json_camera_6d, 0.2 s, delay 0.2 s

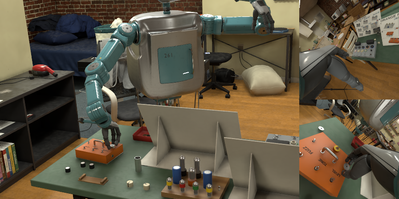R -168 200 1819, 6 95 31, 47 -30 83, 30, tips 15 25 124, 24 69 126, 6 69 125. L 533 -336 1952, 6 95 31, -41 -26 88, 96, tips 15 12 123, 21 -106 124, 4 -106 125. Base. Camera 807, -6 -95 -31
{"right": {"position": [-0.168, 0.200, 1.819], "rotation": [-0.880, -0.093, 0.465, 0.471, -0.302, 0.829], "gripper": 0.030, "thumb": [0.015, 0.025, 0.124], "index": [0.024, 0.069, 0.126], "middle": [0.006, 0.069, 0.125]}, "left": {"position": [0.533, -0.336, 1.952], "rotation": [-0.912, 0.178, -0.370, -0.406, -0.260, 0.876], "gripper": 0.096, "thumb": [0.015, 0.012, 0.123], "index": [0.021, -0.106, 0.124], "middle": [0.004, -0.106, 0.125]}, "base": [0.000, 0.000, 0.000]}

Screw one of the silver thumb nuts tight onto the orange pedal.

{"right": {"position": [-0.168, 0.205, 1.819], "rotation": [-0.898, -0.092, 0.430, 0.437, -0.299, 0.848], "gripper": 0.030, "thumb": [0.015, 0.025, 0.124], "index": [0.024, 0.069, 0.126], "middle": [0.006, 0.069, 0.125]}, "left": {"position": [0.533, -0.336, 1.952], "rotation": [-0.912, 0.177, -0.370, -0.406, -0.260, 0.876], "gripper": 0.096, "thumb": [0.015, 0.012, 0.123], "index": [0.021, -0.106, 0.124], "middle": [0.004, -0.106, 0.125]}, "base": [0.000, 0.000, 0.000]}
